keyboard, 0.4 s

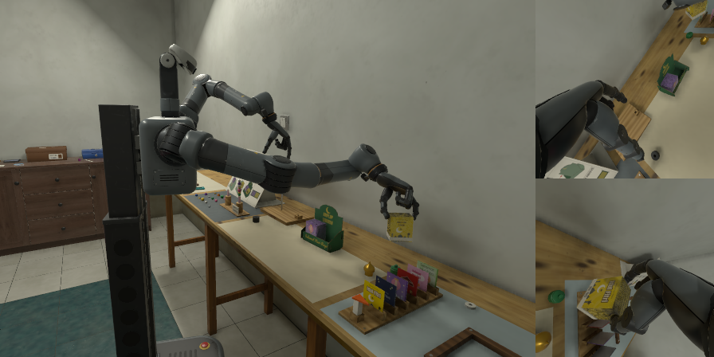R 416 314 931, -7 85 -52, 96 -9 -26, 39, tips 18 10 121, 27 87 122, 6 45 63, -14 43 57. L 42 182 1343, -21 98 -3, -97 -21 -14, 60, tips 17 6 124, 28 -98 125, 6 -44 74, -13 -40 66. Base. Camera 518, 0 21 98, 100 -2 0

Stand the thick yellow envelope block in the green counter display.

R> d1 w8 q1 x15 L> a2 w4 q1 B 0 0 -0.1
